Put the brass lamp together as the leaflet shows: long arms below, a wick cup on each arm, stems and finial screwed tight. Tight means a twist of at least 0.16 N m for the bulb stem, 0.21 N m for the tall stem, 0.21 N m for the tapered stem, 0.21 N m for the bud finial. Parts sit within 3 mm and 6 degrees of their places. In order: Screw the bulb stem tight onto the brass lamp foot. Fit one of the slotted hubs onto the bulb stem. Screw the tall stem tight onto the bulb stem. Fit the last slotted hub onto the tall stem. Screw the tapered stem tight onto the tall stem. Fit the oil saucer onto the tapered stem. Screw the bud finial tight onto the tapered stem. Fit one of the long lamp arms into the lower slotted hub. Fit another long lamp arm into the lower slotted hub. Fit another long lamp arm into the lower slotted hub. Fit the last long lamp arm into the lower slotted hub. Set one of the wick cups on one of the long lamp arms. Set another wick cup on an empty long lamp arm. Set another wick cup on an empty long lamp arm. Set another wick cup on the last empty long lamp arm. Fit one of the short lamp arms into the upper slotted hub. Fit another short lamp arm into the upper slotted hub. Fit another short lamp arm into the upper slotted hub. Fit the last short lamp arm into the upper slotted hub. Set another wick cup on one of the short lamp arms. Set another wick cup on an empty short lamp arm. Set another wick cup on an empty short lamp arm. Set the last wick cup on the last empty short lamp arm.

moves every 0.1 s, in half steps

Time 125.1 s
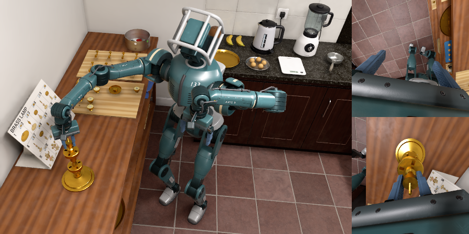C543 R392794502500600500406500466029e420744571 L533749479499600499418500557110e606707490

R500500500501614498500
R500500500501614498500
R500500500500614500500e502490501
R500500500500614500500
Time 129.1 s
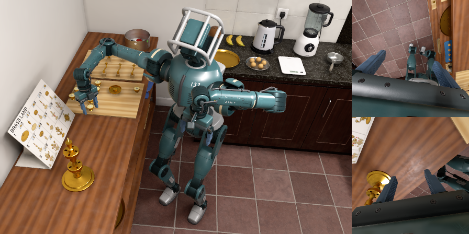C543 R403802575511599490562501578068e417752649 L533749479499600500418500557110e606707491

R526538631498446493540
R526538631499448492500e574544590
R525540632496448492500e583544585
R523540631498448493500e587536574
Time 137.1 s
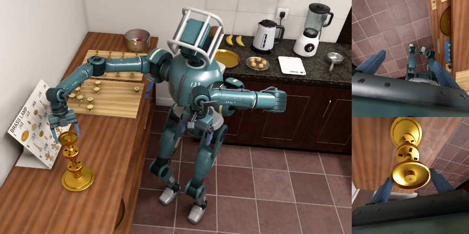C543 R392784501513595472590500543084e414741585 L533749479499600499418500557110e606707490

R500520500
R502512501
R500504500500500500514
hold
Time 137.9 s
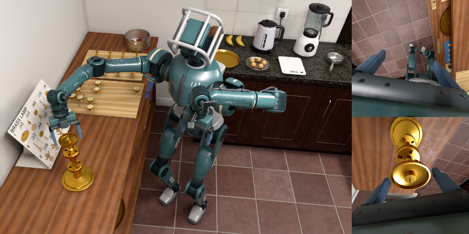C543 R392785501513595472590500543098e414742586 L533749479499600499418500557110e606707490

R497464513500490500500
R490462548500464500500
R480468586500438500500
R473478617500422500500
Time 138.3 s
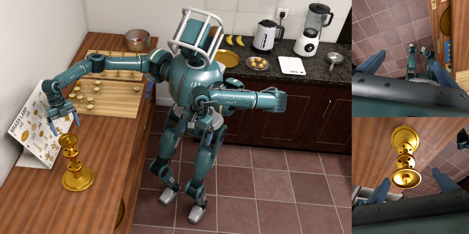C543 R389778514521595477572501569098e412740591 L533749479499600499418500557110e606707490

R472488628500416500500
R469494634500414500500
R468500636500416500500e491496562
R468506636503418500500e495500560
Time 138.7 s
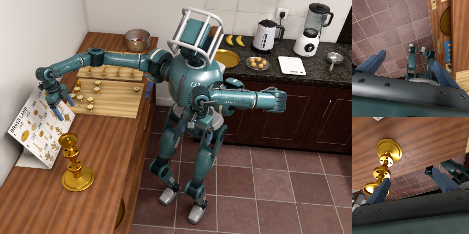C543 R383777543530595493518501598098e410740605 L533749479499600500418500557110e606707490

R465510636503420500500
R464514635502422501500
R461518635500422500500e503500569
R462522634503424500500e508492567
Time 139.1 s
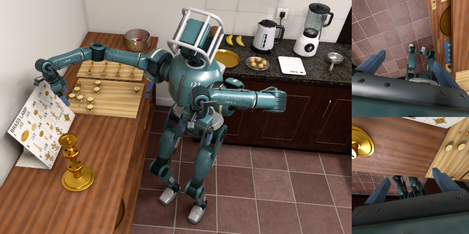C543 R375780572529595511461501592098e409741619 L533749479499600499418500557110e606707491

R460524630502426501500e511496570
R459528631500424500500e511508570
R459530628500426500460
R460534627500426500460
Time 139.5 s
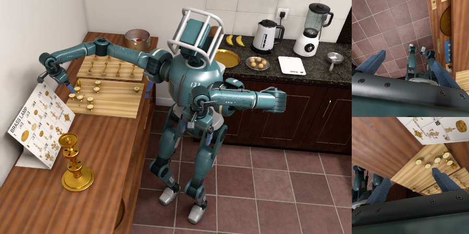C543 R367786600518595524419501558093e412743634 L533749479499600499418500557110e606708491

R461538625500426500460
R464542625500428500466
R465546623502428501500
R469548619499428502500
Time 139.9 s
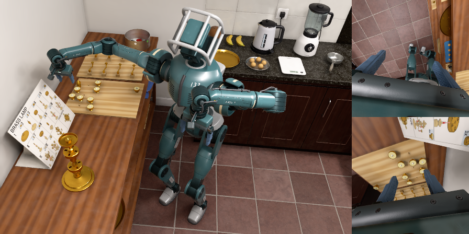C543 R359796627503595530400500508057e418751650 L533749479499600499418500557110e606707491

R473552620499430502500
R479558619500432500500
R484562616500432500500
R491564613500434500500e562544557
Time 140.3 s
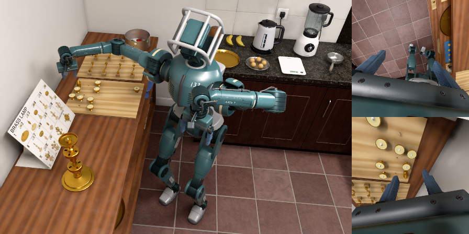C543 R355809652488596527409500459054e429761665 L533749479499600499418500557110e606707491

R497566610498438499500e559542547
R502572607498440499500e557534541
R508574606498444499500e551530533
R508572599498452499500e537524522
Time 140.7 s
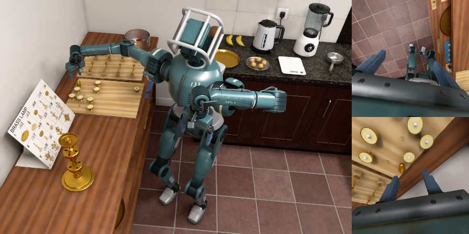C543 R356824675480596518434500425054e441769674 L533749479499600499418500557110e606707490

R504572591498460499500e521518509
R497560564498474499500e502512497
R491544537498486499500e489510488
R493522515
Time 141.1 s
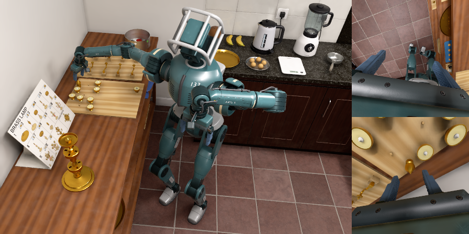C543 R355836688478597513448500415054e442772674 L533749479499600499418500557110e606707490

hold
hold
R500500500
R498504499
R497522500
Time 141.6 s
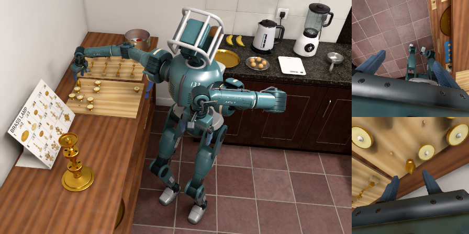C543 R355837688478597513448500415054e441772673 L533749479499600499418500557110e606707491

R493542502
R491556505
R488560506
R489548507
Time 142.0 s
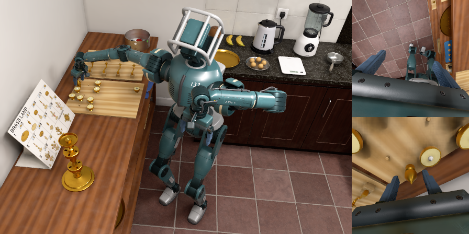C543 R353847689478597513448500415054e437775669 L533749479499600499418500557110e606707491

R492530504500500500460
R496514502500500500460
R499506502502500501460
R500502500500500500460
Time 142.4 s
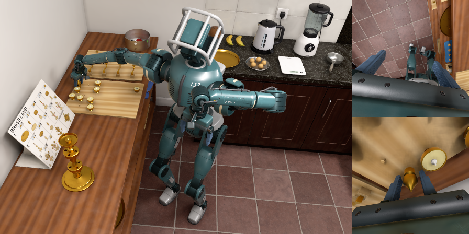C543 R352852689478597513448500415036e435776666 L533749479499600499418500557110e606707491

R502500501500500500464
hold
R500500500
hold
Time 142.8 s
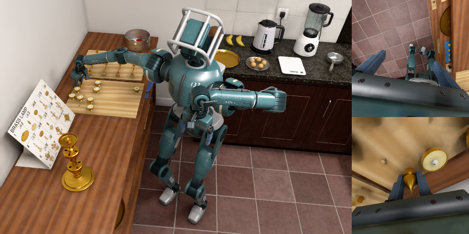C543 R352852689478597513448500415029e435776666 L533749479499600499418500557110e606707491

hold
hold
R500476500e505494509
R501452496500498500500e512484520
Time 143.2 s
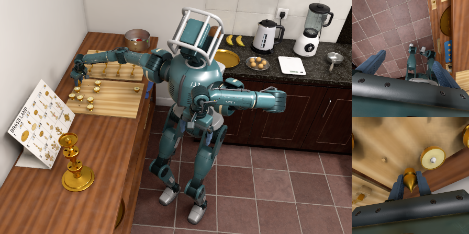C543 R352849689478597513448500415029e435776667 L533749479499600499418500557110e606707491

R509430482500494500500e527474534
R520420465498490499500e539474541
R539422444498486499500e553486545
R559430429500482497500e562492544
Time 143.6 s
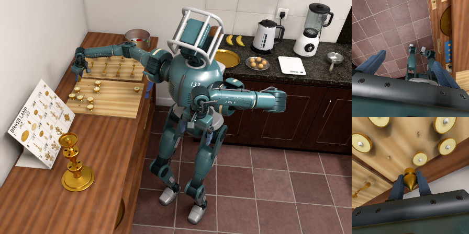C543 R358833680477597511456500410029e444772675 L533749479499600499418500557110e606707490

R570442423500482497500e564496538
R571458421498484499500e556500529
R555472434498490499500e539500518
R536484452498494499500e521500509
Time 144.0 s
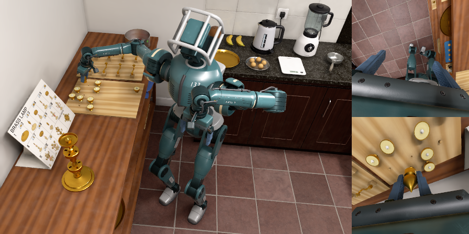C543 R371824666476597509464500407029e456771682 L533749479499600499418500557110e606707490

R517492473
hold
hold
hold
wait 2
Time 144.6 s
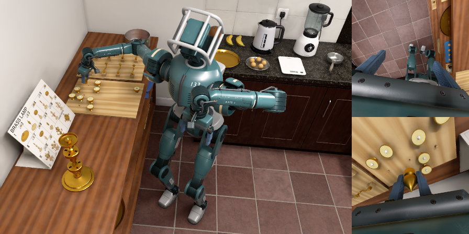C543 R372823663477597508465500406029e456771682 L533749479499600499418500557110e606707490

B502501504
B511505516
B522510534
B532516550
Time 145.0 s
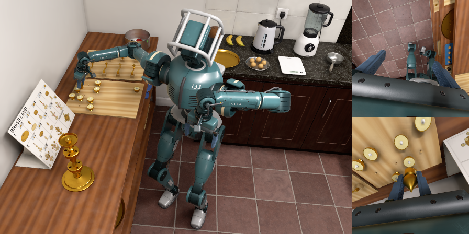C543 R366824645476597506472499404029e451771673 L539749473499600499414500551110e610707489

B537519559
B538519560
B533516553
B524512538
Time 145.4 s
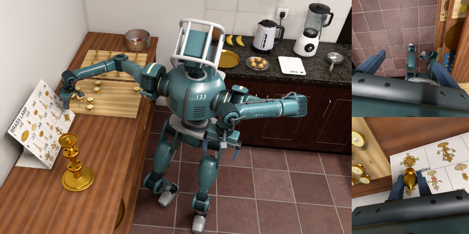C543 R358823598476597503488500401029e436771639 L557749456499600500407500536110e625707485

B512506519
hold
hold
hold
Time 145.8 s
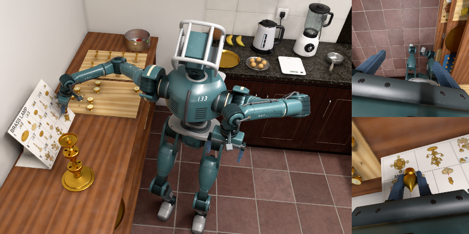C543 R358824594476597502490500401029e434771632 L559749456499600499406500534110e628707485

hold
hold
hold
R500500500
hold
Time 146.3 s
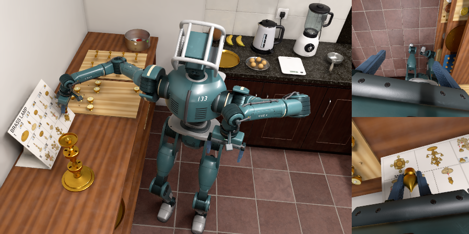C543 R358824593475597502490500401029e434771633 L559749456500600499406500534110e628707485

hold
R498488470500514500500
R497476436500530500500
R496460402502544501500e439484448
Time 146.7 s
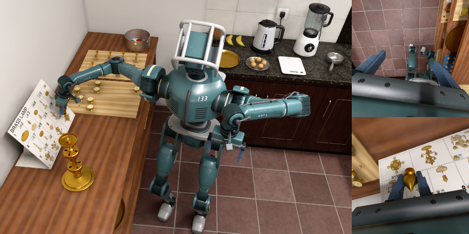C543 R357821587476597505479500402029e430769630 L559749456500600499406500534110e628707485

R499446386500554500500e427482428
R503432377500558500500e424466419
R511428381500558500500e431456414
R518424384502556501500e438452407
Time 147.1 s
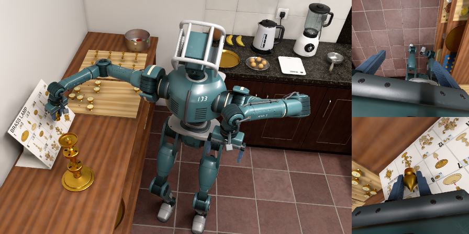C543 R358808561480597515442500419029e415763613 L559749455500600499406500534110e628707485

R524420386502556501500
R535420389502554501500
R541420392499552502500
R548422395499550502500
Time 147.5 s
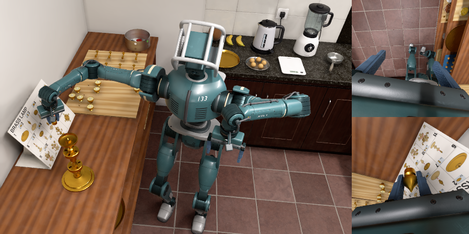C543 R365791537486596523414500448029e405750591 L559749455500600499406500534110e628707485

R556422398500550500500
R564424400501550498500e497438401
R573428405500550500500e508428409
R586438412502548501500e518428423
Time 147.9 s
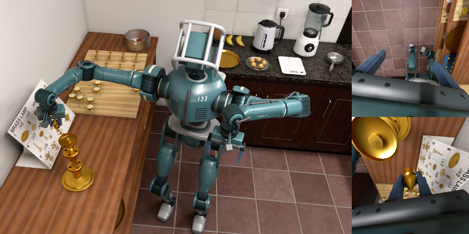C543 R379774515496596526401500483029e404737571 L559749455500600499406500534110e628707485

R588458425502544501500e520444437
R567492448500532500500e511474460
R540520473498518499500e502498484
R516522490498508499500
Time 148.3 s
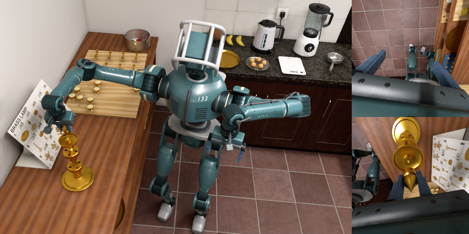C543 R393771504502596527400500507029e407730561 L559749455499600499406500534110e628707485

hold
R500500500
hold
hold
hold
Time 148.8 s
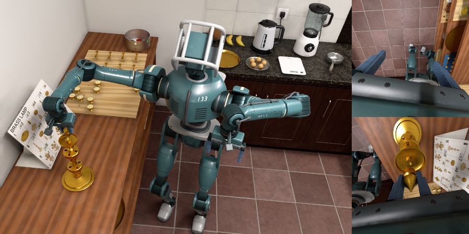C543 R393772503502596527400500508029e407730561 L559749455500600499406500534110e628707485

R496510499
R491520495
R493520497501502498500
R497514498
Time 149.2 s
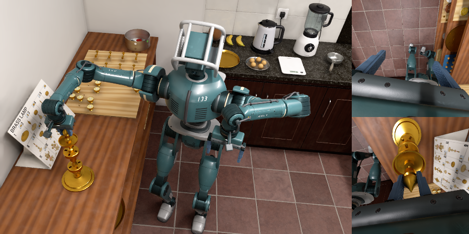C543 R392775503503596527400501508029e407731561 L559749455500600499406500534110e628707485

R500514500500500500500
R500514500
R500514500
R500512500
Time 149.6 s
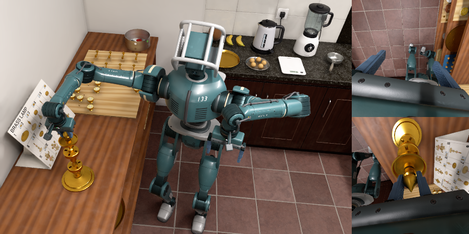C543 R392779503503596527400501508029e406732561 L559749455500600499406500534110e628707485

R502508501
hold
hold
R500502500500546500500
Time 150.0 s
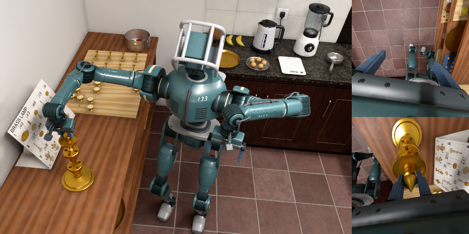C543 R392779503503596527400500508029e406733561 L559749455499600499406500534110e628707485

R503502500500590500500
R501502498500608500500e497504510
R501502498500610500500
R502502497500612500500
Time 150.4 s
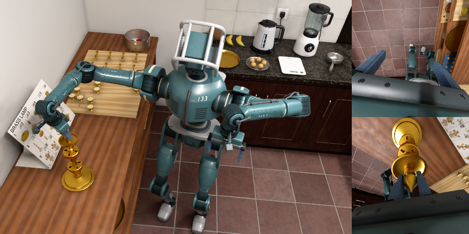C543 R393779502520596518431501573029e406734563 L559749455499600499406500534110e628707485

R500502497500610500500
R500502497500610500500
R500502497502610501500e496512550
R498502496500610500500
